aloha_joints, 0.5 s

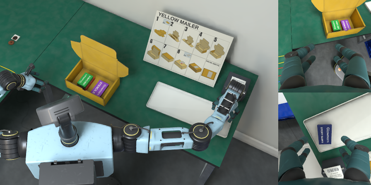R joints 72 100 -78 63 95 -87 -78, 280 -715 103, 0 0 -100, 75 67 0, 83, tips 18 -50 131, 19 49 131, -19 49 131, -19 -50 131. L joints 43 70 -32 132 81 -70 99, 452 171 192, 45 -45 -77, -71 -71 0, 50, tips 19 33 131, 19 -33 131, -19 -33 131, -19 33 131. Torso joints 617. Base. Camera -527 -164 1692, 51 -8 -86, -8 -100 4
[0.745, 1.222, -0.550, 2.312, 1.422, -1.219, 1.734, 0.45, 0.019, 0.033, 0.131, 0.019, -0.033, 0.131, -0.019, -0.033, 0.131, -0.019, 0.033, 0.131, 1.264, 1.749, -1.353, 1.106, 1.657, -1.515, -1.368, 0.74, 0.018, -0.050, 0.131, 0.019, 0.049, 0.131, -0.019, 0.049, 0.131, -0.019, -0.050, 0.131, 0.617, 0.000, 0.000, 0.000]

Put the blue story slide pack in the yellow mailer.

[0.746, 1.220, -0.551, 2.312, 1.421, -1.221, 1.734, 0.45, 0.019, 0.033, 0.131, 0.019, -0.034, 0.131, -0.019, -0.033, 0.131, -0.019, 0.033, 0.131, 1.212, 1.737, -1.467, 1.115, 1.728, -1.371, -1.382, 0.65, 0.018, -0.043, 0.131, 0.019, 0.044, 0.131, -0.019, 0.044, 0.131, -0.019, -0.044, 0.131, 0.617, 0.000, 0.000, 0.000]
